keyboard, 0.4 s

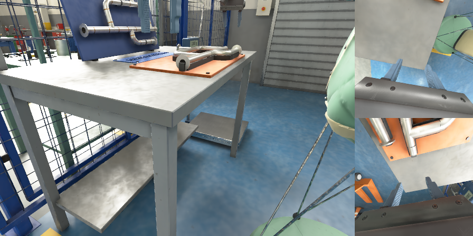R 280 -9 1111, 18 93 33, -88 0 47, 60. L -37 2 444, 0 100 0, 88 0 -47, 60. Camera 943, 0 43 90, 100 -1 0

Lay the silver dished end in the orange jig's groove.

R> d55 r2 w52 k14 j8 L> d1 w1
